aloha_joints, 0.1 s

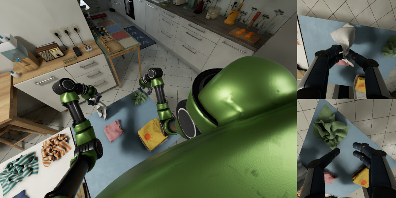R joints 19 8 118 35 -101 134, 502 -299 977, 0 0 -100, -74 -67 0, 31, tips 0 -25 146, 12 24 147, -12 23 147. L joints -11 29 99 38 -109 122, 595 59 1040, 5 4 -100, 6 -100 -4, 0, tips 0 6 143, 12 -7 145, -12 -7 145. Torso joints 658. Base. Camera 91 -41 1649, 43 -30 -85, -58 -82 0
[-0.200, 0.498, 1.727, 0.660, -1.901, 2.131, 0.00, 0.000, 0.006, 0.143, 0.012, -0.007, 0.145, -0.012, -0.007, 0.145, 0.326, 0.131, 2.063, 0.605, -1.762, 2.332, 0.25, 0.000, -0.025, 0.146, 0.012, 0.024, 0.147, -0.012, 0.023, 0.147, 0.658, 0.000, 0.000, 0.000]

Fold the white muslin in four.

[-0.250, 0.486, 1.688, 0.603, -1.863, 2.123, 0.00, 0.000, 0.001, 0.141, 0.012, -0.002, 0.143, -0.012, -0.002, 0.143, 0.326, 0.131, 2.062, 0.605, -1.762, 2.332, 0.25, 0.000, -0.025, 0.146, 0.012, 0.024, 0.147, -0.012, 0.024, 0.147, 0.658, 0.000, 0.000, 0.000]
